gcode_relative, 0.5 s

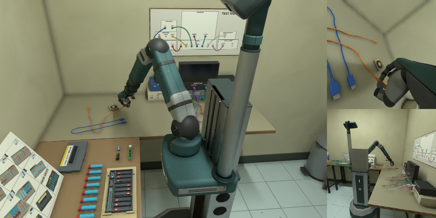R 330 -528 893, -14 -16 -98, 66 -75 3, 0, tips 18 35 106, 20 55 108, 7 45 62. Base. Camera 245 765 1633, -10 -85 -51, -99 11 2

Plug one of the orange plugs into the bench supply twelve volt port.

G91 G1 X-37.4 Y-14.2 Z-2.7 A2.0 B8.9 C6.8 S0.0
